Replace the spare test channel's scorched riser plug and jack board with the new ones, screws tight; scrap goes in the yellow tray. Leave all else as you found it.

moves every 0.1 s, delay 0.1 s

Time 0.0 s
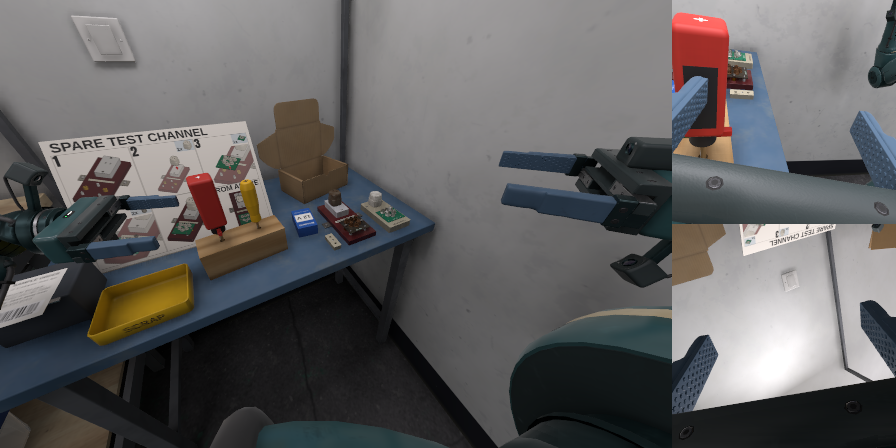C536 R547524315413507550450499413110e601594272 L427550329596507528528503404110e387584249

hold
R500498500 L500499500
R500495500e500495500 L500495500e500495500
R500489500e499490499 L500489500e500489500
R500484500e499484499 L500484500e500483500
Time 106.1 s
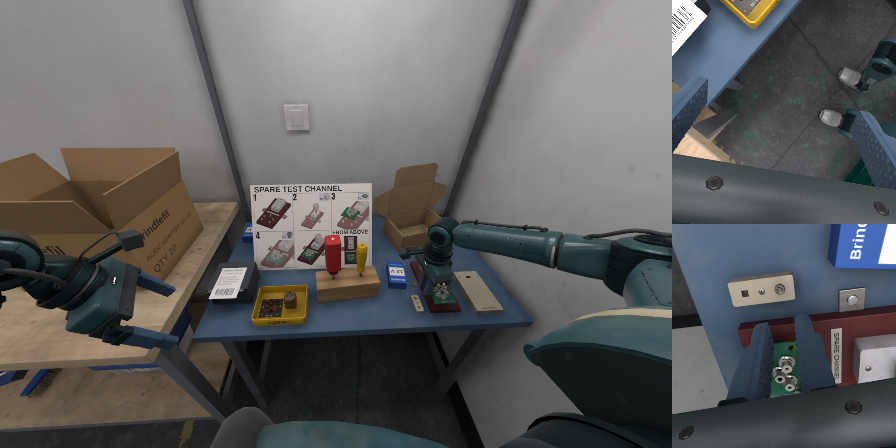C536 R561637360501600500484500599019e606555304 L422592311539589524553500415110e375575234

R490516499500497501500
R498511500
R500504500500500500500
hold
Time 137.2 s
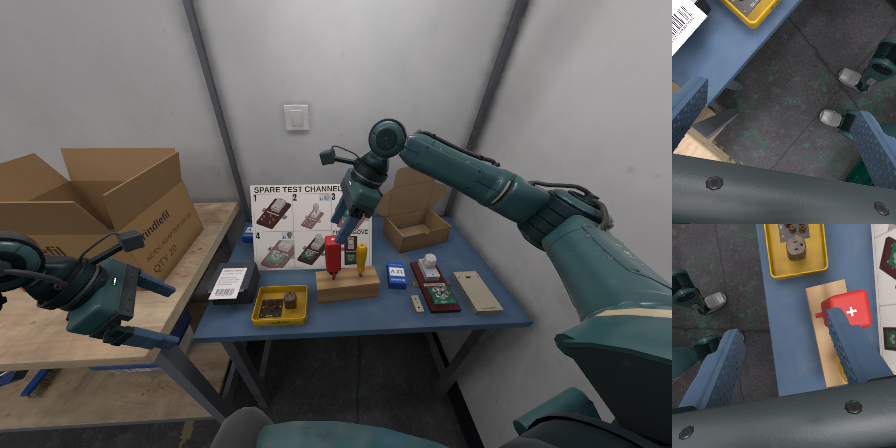C536 R497574351458591495488500599064e584548323 L422592311539589524553500415110e375575234

hold
hold
hold
hold
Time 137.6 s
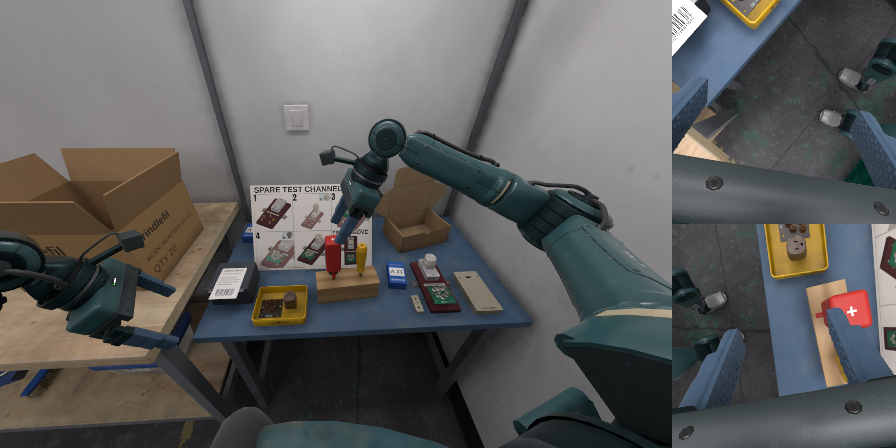C536 R497574351458591495488500599064e584548323 L422592311539589524553500415110e375575234

done
